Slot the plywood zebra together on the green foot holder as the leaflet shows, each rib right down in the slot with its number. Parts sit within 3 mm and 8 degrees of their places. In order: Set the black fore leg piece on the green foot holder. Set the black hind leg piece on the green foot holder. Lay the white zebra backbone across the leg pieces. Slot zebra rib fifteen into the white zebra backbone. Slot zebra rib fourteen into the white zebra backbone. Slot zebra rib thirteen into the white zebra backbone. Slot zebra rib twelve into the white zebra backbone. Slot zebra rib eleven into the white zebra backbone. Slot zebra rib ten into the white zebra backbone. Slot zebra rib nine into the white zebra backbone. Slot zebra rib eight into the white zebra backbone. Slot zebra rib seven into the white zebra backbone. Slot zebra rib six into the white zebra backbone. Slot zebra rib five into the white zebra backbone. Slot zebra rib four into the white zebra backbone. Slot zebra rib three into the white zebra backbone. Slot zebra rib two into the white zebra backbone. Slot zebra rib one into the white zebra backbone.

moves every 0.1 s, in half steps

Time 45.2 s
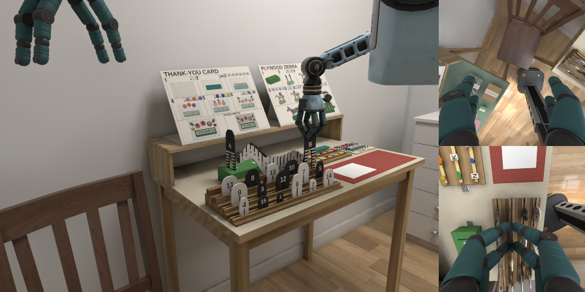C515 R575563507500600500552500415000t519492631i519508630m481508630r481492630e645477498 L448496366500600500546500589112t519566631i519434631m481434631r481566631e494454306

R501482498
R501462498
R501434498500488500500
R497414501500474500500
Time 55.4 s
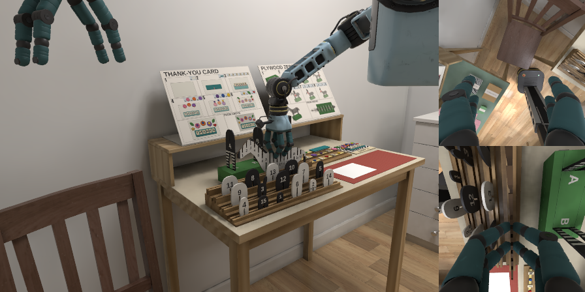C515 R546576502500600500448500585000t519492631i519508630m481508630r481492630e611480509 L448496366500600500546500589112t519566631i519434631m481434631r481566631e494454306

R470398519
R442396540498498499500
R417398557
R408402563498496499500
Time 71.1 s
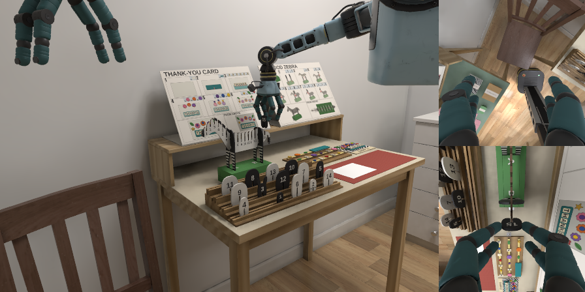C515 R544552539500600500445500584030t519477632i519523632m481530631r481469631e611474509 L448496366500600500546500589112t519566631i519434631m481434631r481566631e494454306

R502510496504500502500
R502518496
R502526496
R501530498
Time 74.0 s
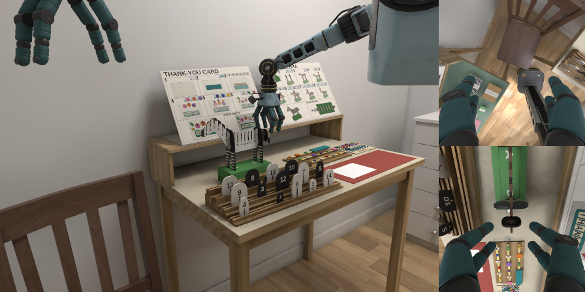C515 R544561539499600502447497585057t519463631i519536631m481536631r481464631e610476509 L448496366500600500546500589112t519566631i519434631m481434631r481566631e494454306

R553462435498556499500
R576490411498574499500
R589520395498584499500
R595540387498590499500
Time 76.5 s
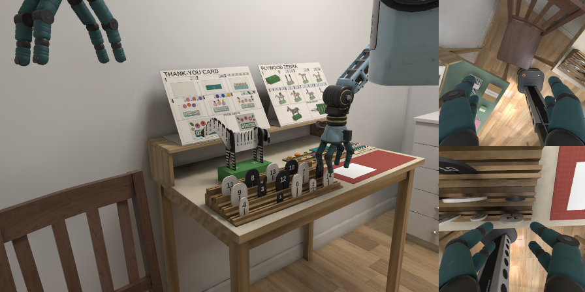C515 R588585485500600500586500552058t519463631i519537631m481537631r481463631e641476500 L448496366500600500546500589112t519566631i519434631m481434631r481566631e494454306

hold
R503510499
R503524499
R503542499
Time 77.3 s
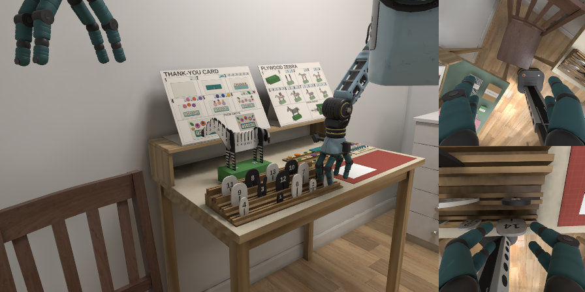C515 R588595485500600500586500552058t519463631i519537631m481537631r481463631e633480504 L448496366500600500546500589112t519566631i519434631m481434631r481566631e494454306

hold
hold
hold
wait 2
Rt500507500i500493500
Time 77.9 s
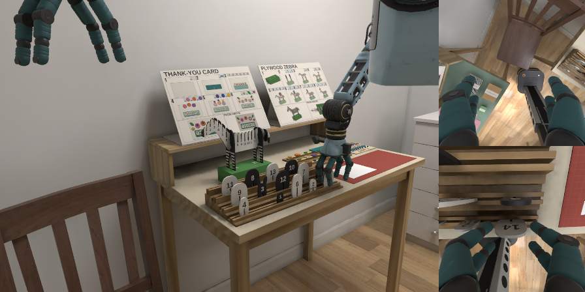C515 R588596485500600500586500552058t519463631i519537631m481537631r481463631e632481504 L448496366500600500546500589112t519566631i519434631m481434631r481566631e494454306

hold
Rt500506500
Ri500496500
Rt500503500i500494500
Rt500504500i500493499
Rt500505500i500492499
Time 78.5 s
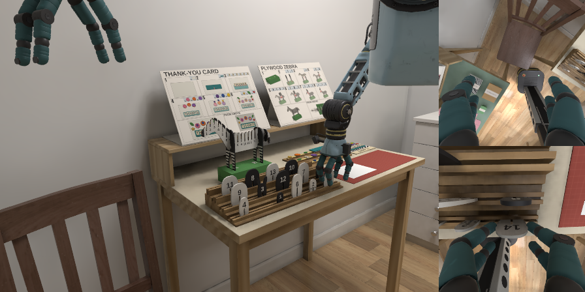C515 R588596485500600500586500552045t519469631i519530631m481537631r481463631e632481504 L448496366500600500546500589112t519566631i519434631m481434631r481566631e494454306

Rt500506500
hold
Rt500507499
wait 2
R501482498
R501464498
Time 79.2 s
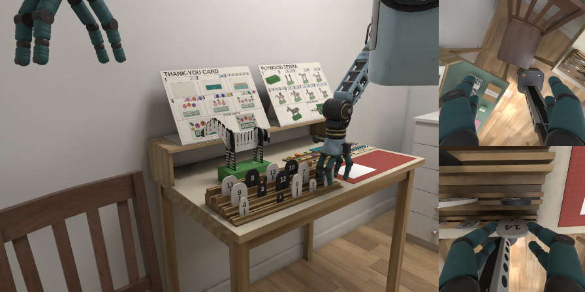C515 R588594485500600500586500552044t519470632i519531632m481537631r481463631e633481504 L448496366500600500546500589112t519566631i519434631m481434631r481566631e494454306

R500436500500496500500
R499416502500486500500
R486394515500466500500
R469384531500444500500
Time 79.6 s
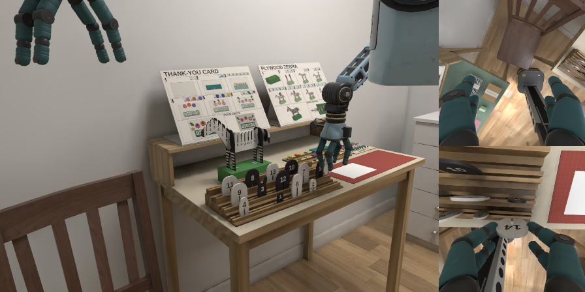C515 R587580487500600500580500560044t519471632i519531632m481537631r481463631e642476500 L448496366500600500546500589112t519566631i519434631m481434631r481566631e494454306

R447386556500426500500
R428394576500416500500
R415408594498412499500
R404420602498410499500
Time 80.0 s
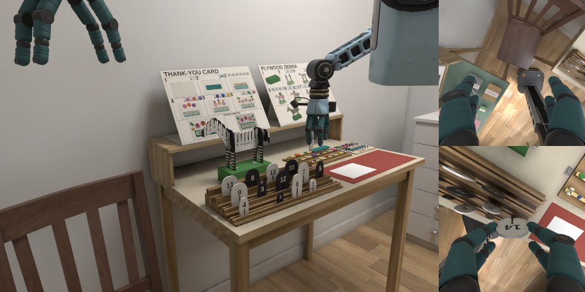C515 R576563499500600500544500590044t519471632i519531632m481537631r481463631e644473498 L448496366500600500546500589112t519566631i519434631m481434631r481566631e494454306

R399432606500410500500
R397442607502412501500
R400452604502416501500
R404460602502420501500
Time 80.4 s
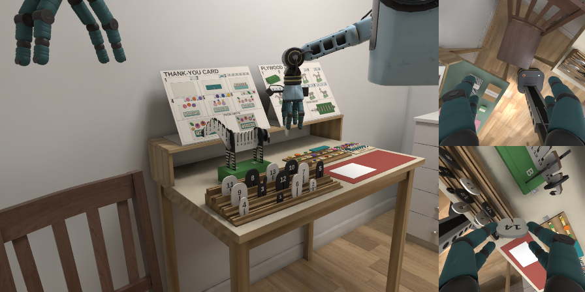C515 R559554517501600500496500600044t519471632i519531632m481537631r481463631e633476504 L448496366500600500546500589112t519566631i519434631m481434631r481566631e494454306

R411468592502426501500
R420476583502434501500
R433482571502444501500
R444488561502452501500
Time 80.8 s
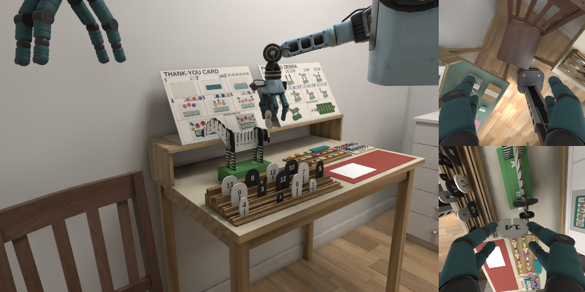C515 R546550531501600499460501592044t519471632i519531632m481537631r481463631e618478508 L448496366500600500546500589112t519566631i519434631m481434631r481566631e494454306

R457496545502462501500
R469500534502472501500
R483502520
hold
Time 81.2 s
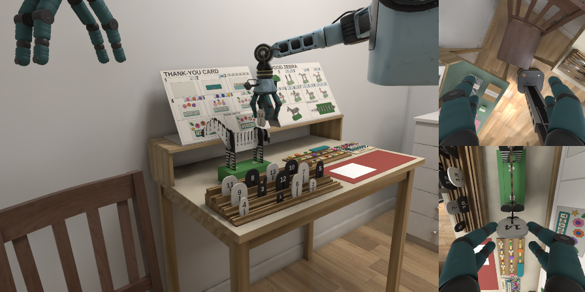C515 R540550536501600499446501584044t519471632i519531632m481537631r481463631e610479509 L448496366500600500546500589112t519566631i519434631m481434631r481566631e494454305

R499500502502498501500
hold
hold
R504504497502500501500
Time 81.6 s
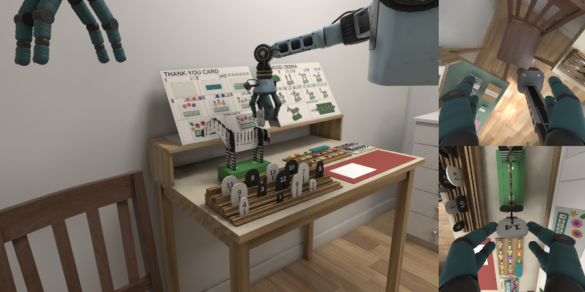C515 R540550537500600500446500584044t519471632i519531632m481537631r481463631e610479509 L448496366500600500546500589112t519566631i519434631m481434631r481566631e494454305

R502510496504500502500
R502522496
R502532496e491504500
R502540496e487506500
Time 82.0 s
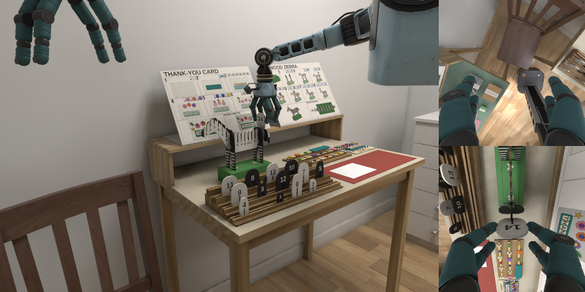C515 R540554536500600501446499584044t519471632i519531632m481537631r481463631e610480509 L448496366500600500546500589112t519566631i519434631m481434631r481566631e494454306

R501542498e487504500
R503536499e487508500
R503528499
R504522497
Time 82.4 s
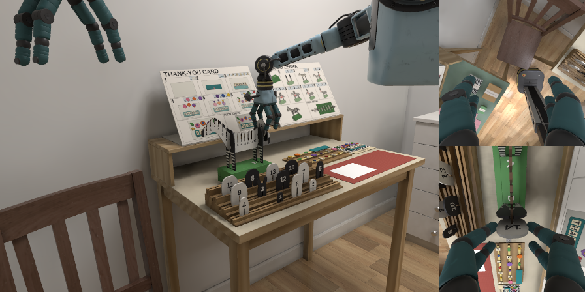C515 R540561536500600501446499584044t519471632i519531632m481537631r481463631e609481509 L448496366500600500546500589112t519566631i519434631m481434631r481566631e494454306

R501520498
R501520498
R501520498
R503520499
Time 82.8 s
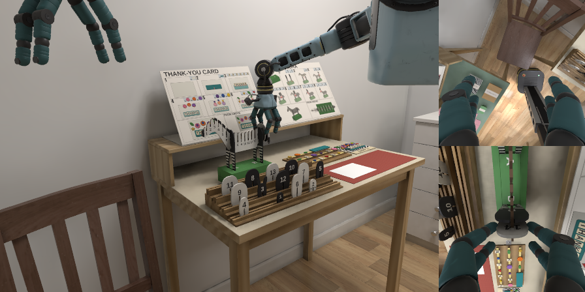C515 R540564536500600501446499584044t519471632i519531632m481537631r481463631e608482509 L448496366500600500546500589112t519566631i519434631m481434631r481566631e494454305

R503520499
R503518499
R502514496
hold
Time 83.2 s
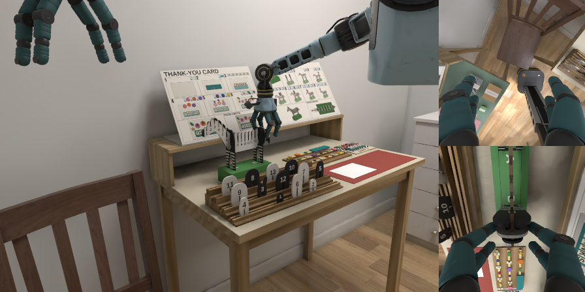C515 R540567536500600501446499584044t519471632i519531632m481537631r481463631e607483509 L448496366500600500546500589112t519566631i519434631m481434631r481566631e494454305

R501502498
hold
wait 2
Rt500500499i500498500
Rt500501500i500501500
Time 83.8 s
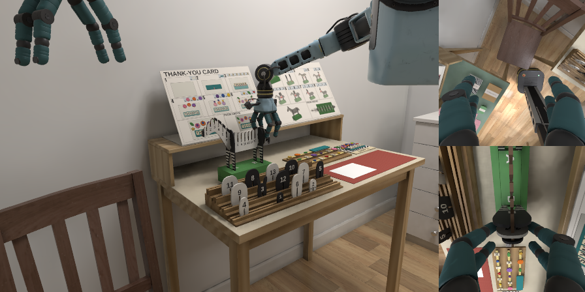C515 R540567536500600501446499584045t519470631i519531632m481537631r481463631e607483509 L448496366500600500546500589112t519566631i519434631m481434631r481566631e494454306

Rt500498500i500502500m500502500r500498500
Rt500496500i500504500m500505500r500495500
Rt500496500i500504500m500503500r500497500
Rt500494500i500504500m500499500r500501500
Rt500496500m500497500r500503500
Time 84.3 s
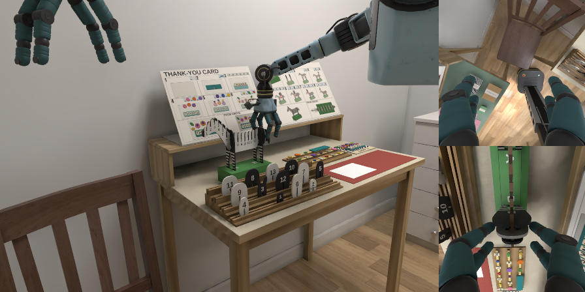C515 R540567537500600501446499584055t519465631i519536632m481540631r481460631e607483509 L448496366500600500546500589112t519566631i519434631m481434631r481566631e494454306

hold
hold
Ri500500499
R502498496
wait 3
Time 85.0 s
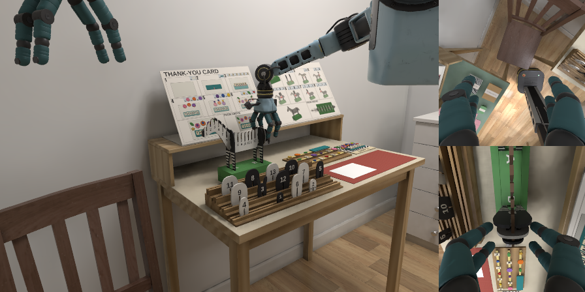C515 R540567536500600501446499584058t519463631i519537631m481537631r481463631e607483509 L448496366500600500546500589112t519566631i519434631m481434631r481566631e494454305

R502476496500514500500t500498500i500502500m500502500r500498500
R501452494498530499500
R501424480498552499500
R499412462498566499500
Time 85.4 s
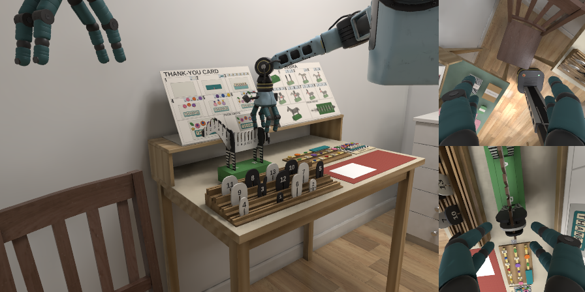C515 R540560535500600501462499593061t519461631i519538631m481539631r481461631e608482509 L448496366500600500546500589112t519566631i519434631m481434631r481566631e494454305

R498428429500580500500
R494456401500586500500
R491496381500590500500
R491528377497592501500
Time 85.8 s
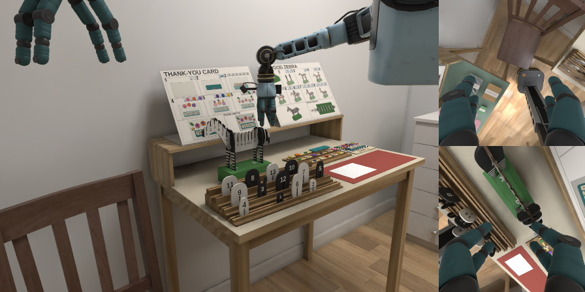C515 R539553520500600501510499599061t519461631i519538631m481539631r481461631e613479509 L448496366500600500546500589112t519566631i519434631m481434631r481566631e494454306

R493556377497592501500
R493568385497592501500
R495574394497588501500
R494572405497582501500e463528497
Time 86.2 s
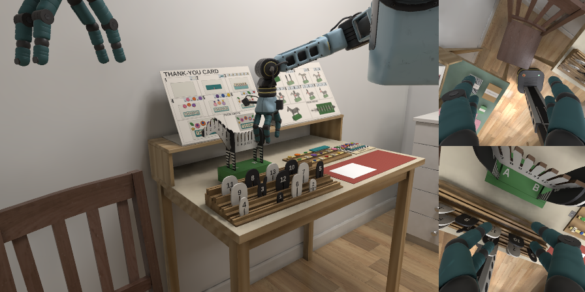C515 R537564501500600501558499582061t519461631i519538631m481539631r481461631e610483509 L448496366500600500546500589112t519566631i519434631m481434631r481566631e494454306

R496568419497572501500e463524497
R498560434499560502500
R498548450499548502500
R500538464499536502500
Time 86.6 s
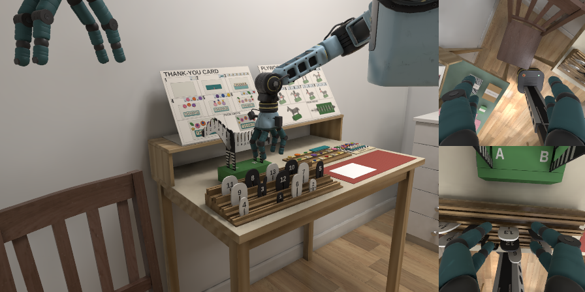C515 R536574490500600500582500558061t519461631i519538631m481539631r481461631e605487508 L448496366500600500546500589112t519566631i519434631m481434631r481566631e494454306

R501524480500522500500
hold
hold
hold
hold
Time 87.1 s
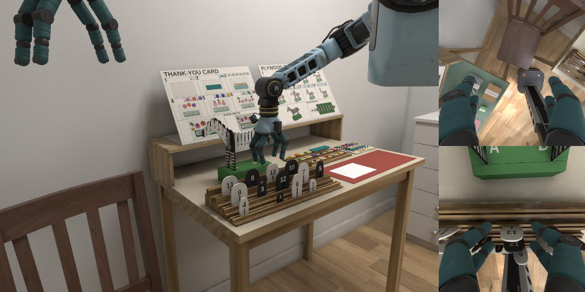C515 R536576489500600500585500552061t519461631i519538631m481539631r481461631e603488508 L448496366500600500546500589112t519566631i519434631m481434631r481566631e494454306

R502510501
R502524501
R502540501
R501550498
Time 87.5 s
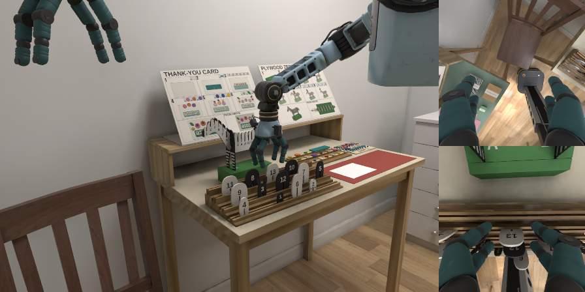C515 R536581489500600500585500552061t519461631i519538631m481539631r481461631e602490507 L448496366500600500546500589112t519566631i519434631m481434631r481566631e494454306

R501548498
R501538498499500502500
hold
R503508499
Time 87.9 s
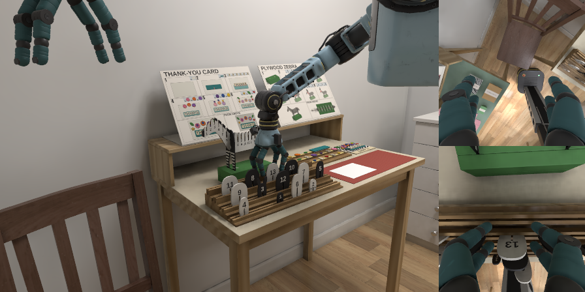C515 R536587489500600499585500552061t519461631i519538631m481539631r481461631e600493506 L448496366500600500546500589112t519566631i519434631m481434631r481566631e494454306

hold
R503500499
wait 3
Rm500493500r500507500
hold
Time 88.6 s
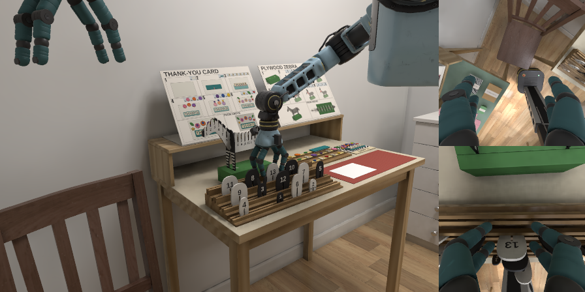C515 R536587489500600499585501552061t519461631i519538631m481536631r481464631e600493506 L448496366500600500546500589112t519566631i519434631m481434631r481566631e494454306

Rm500493500r500507500
Rm500495500r500505500
Rm500495500r500506500
Rm500493500r500507500
Rm500493499r500508499
Rm500492499
hold
Rr500508499
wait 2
R503480499
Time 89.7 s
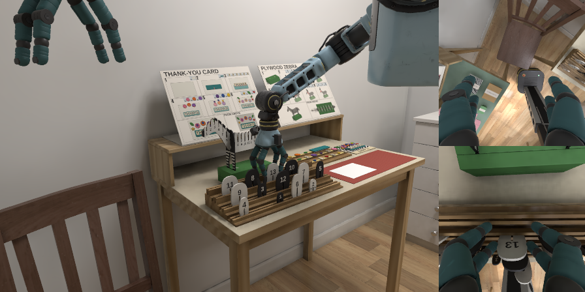C515 R536587489500600499585501552061t519461631i519538631m481532631r481468632e600493506 L448496366500600500546500589112t519566631i519434631m481434631r481566631e494454306

R502460501
R499436506500492500500
R497422514500478500500
R492418534500454500500
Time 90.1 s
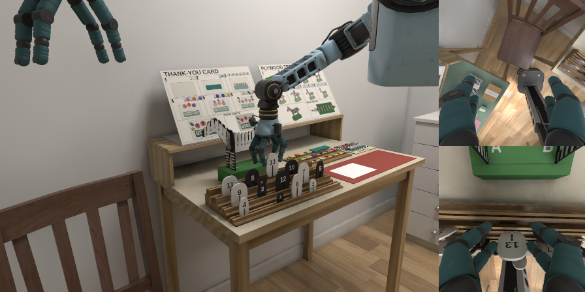C515 R536577490500600500582501558061t519461631i519538631m481532631r481468632e603489508 L448496366500600500546500589112t519566631i519434631m481434631r481566631e494454306

R486420554500432500500
R482426567500416500500
R481428573501408498500
R480430575501406498500
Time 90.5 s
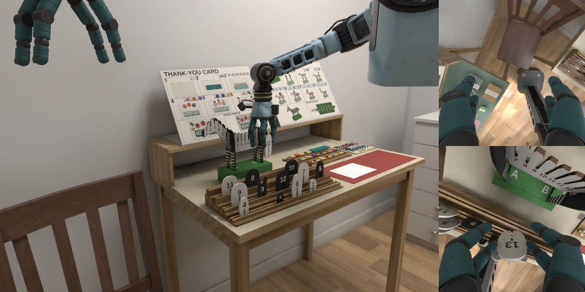C515 R533565501500600499547501588061t519461631i519538631m481532631r481468632e605484509 L448496366500600500546500589112t519566631i519434631m481434631r481566631e494454306

R482430576502406501500e494472504
R480432575502406501500
R482432576502406501500
R480434575500406500500
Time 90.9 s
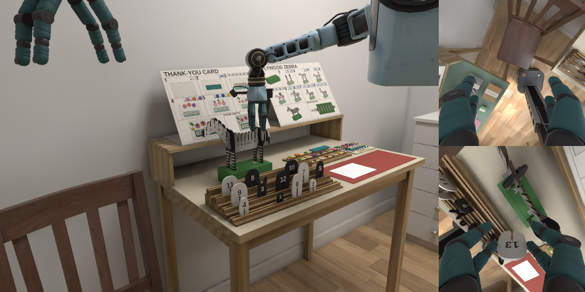C515 R529553514500600500496500600061t519461631i519538631m481532631r481468632e604480509 L448496366500600500546500589112t519566631i519434631m481434631r481566631e494454306

R480436575500408500500
R482444571502416501500
R485460562502428501500
R491486540502452501500
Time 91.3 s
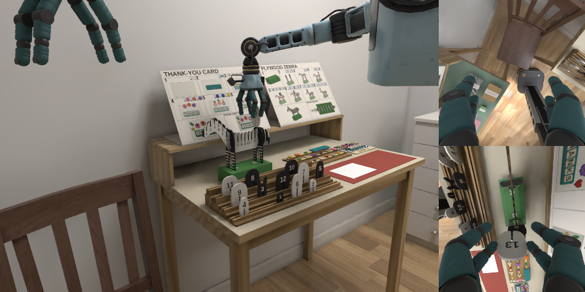C515 R526545526499600500451500587061t519461631i519538631m481532631r481468632e601478509 L448496366500600500546500589112t519566631i519434631m481434631r481566631e494454306

R496510521
R500518504
hold
R504504497502498501500
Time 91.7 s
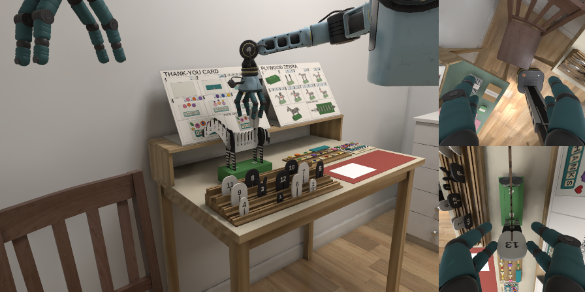C515 R526547527500600500446500584061t519461631i519538631m481532631r481468632e600479509 L448496366500600500546500589112t519566631i519434631m481434631r481566631e494454305

hold
hold
R501498498500500500500
hold
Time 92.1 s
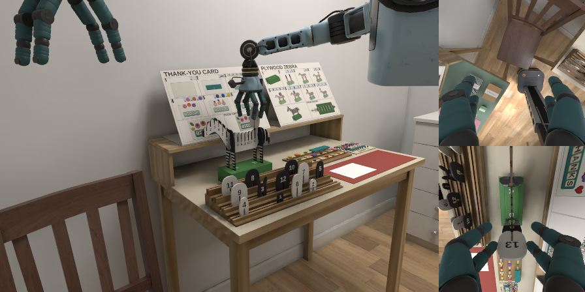C515 R526547527499600500445500584061t519461631i519538631m481532631r481468632e600479509 L448496366500600500546500589112t519566631i519434631m481434631r481566631e494454305

hold
hold
R503504499
R503510499501500498500
R503520499
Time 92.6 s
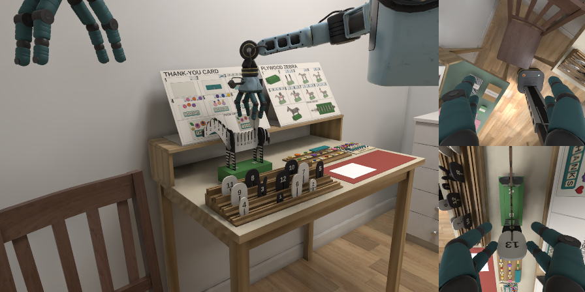C515 R526548527500600500445500584061t519461631i519538631m481532631r481468632e600479509 L448496366500600500546500589112t519566631i519434631m481434631r481566631e494454305

R501526498
R503532499
R503534499
R503534499
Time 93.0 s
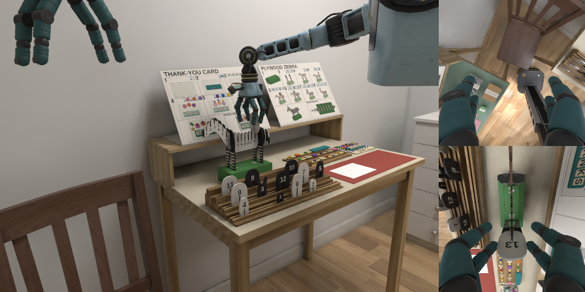C515 R526553527501600500445500584061t519461631i519538631m481532631r481468632e598481509 L448496366500600500546500589112t519566631i519434631m481434631r481566631e494454305

R501534498
R502530496
R501524498
R503520499
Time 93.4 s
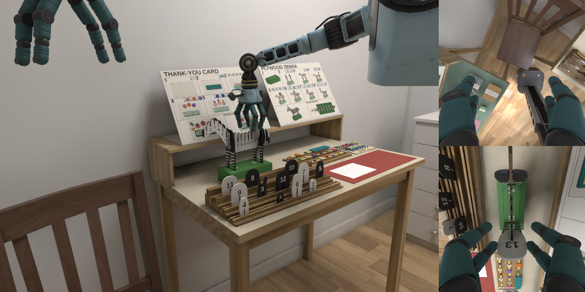C515 R526558527501600500445500584061t519461631i519538631m481532631r481468632e597483508 L448496366500600500546500589112t519566631i519434631m481434631r481566631e494454305

R503520499
R503520499
R501520498
R503520499
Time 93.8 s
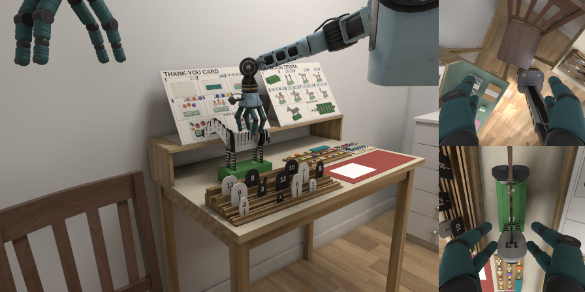C515 R526562527500600500445500584061t519461631i519538631m481532631r481468632e597484508 L448496366500600500546500589112t519566631i519434631m481434631r481566631e494454305

R502520496
R502520496
R501518498
R503516499
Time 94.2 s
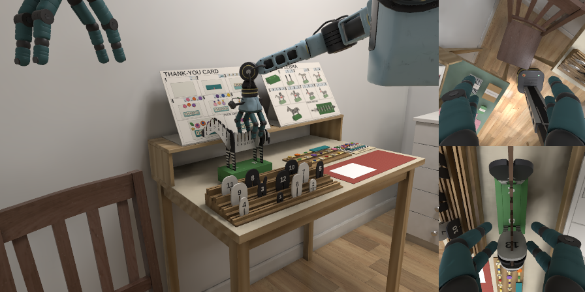C515 R526565527500600500445500584061t519461631i519538631m481532631r481468632e596485508 L448496366500600500546500589112t519566631i519434631m481434631r481566631e494454305

R503512499
R503508499
hold
hold
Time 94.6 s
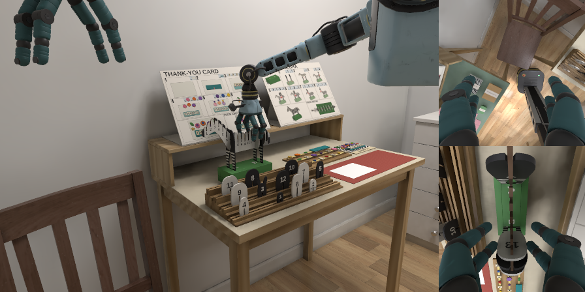C515 R526567527500600500445500584061t519461631i519538631m481532631r481468632e595486507 L448496366500600500546500589112t519566631i519434631m481434631r481566631e494454305

hold
Rm500499500r500501500
Rm500499500r500499500
Rt500498500i500502500m500502500r500498500
Rt500501500i500501500
Rt500501500
Rt500501500
hold
Rm500505500r500495500
R503488499t500498500i500501500m500507500r500493500
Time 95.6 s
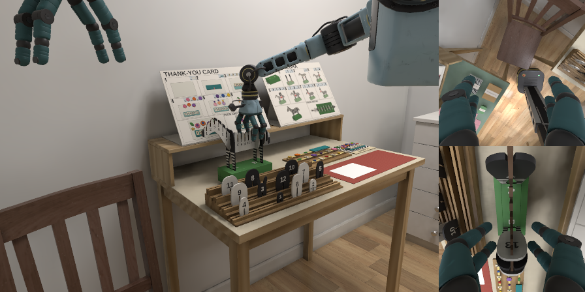C515 R526567527500600500445500584062t519461631i519539631m481536632r481464632e595486507 L448496366500600500546500589112t519566631i519434631m481434631r481566631e494454305

R503466499
R502438496499506502500m500503500
R505414491497516505500
R512416472495536511500
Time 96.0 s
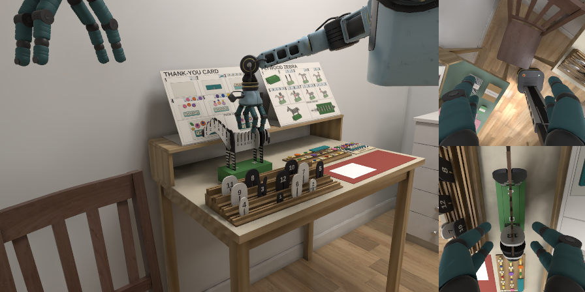C515 R526557527499600500449499586064t519459631i519540631m481540632r481459632e598483508 L448496366500600500546500589112t519566631i519434631m481434631r481566631e494454305

R527442442493558519500
R538480416493576523500
R543514401493584528500
R543536396495588529500
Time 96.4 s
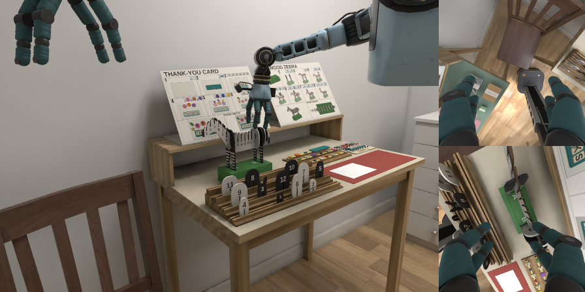C515 R531554514485599501488498599064t519459631i519540631m481540632r481459632e612480509 L448496366500600500546500589112t519566631i519434631m481434631r481566631e494454305

R543548396498588530500
R541554397500588531500
R540558399504586531500
R537562400508586529500e496522498
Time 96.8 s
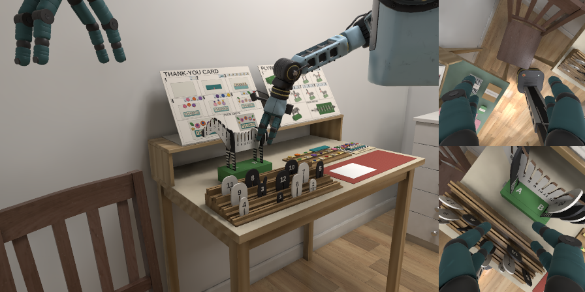C515 R537563498472595514538498593064t519459631i519540631m481540632r481459632e622481507 L448496366500600500546500589112t519566631i519434631m481434631r481566631e494454306

R536564402511586528500e464538500
R532560411514582525500
R526554421515574523500
R520546438513562518500
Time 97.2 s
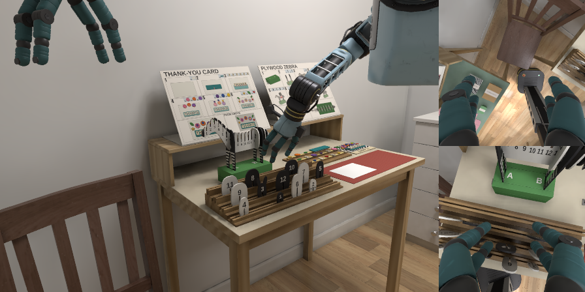C515 R542573484470589534574499567064t519459631i519540631m481540632r481459632e615489507 L448496366500600500546500589112t519566631i519434631m481434631r481566631e494454306

R515538454513548513500
R511528470509532509500
hold
R505506494502508501500e483506498
